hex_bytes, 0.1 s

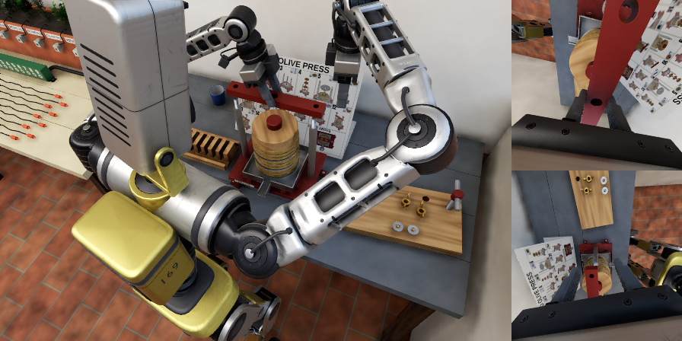R 145 552 606, -1 100 0, -25 -1 -97, 62. L -12 636 697, 31 94 -14, 42 0 91, 36. Base. Camera 999, -8 81 59, 100 9 0

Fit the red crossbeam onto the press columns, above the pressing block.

8008008008008008006F080F7CA81C7F47EF801FF8800800800
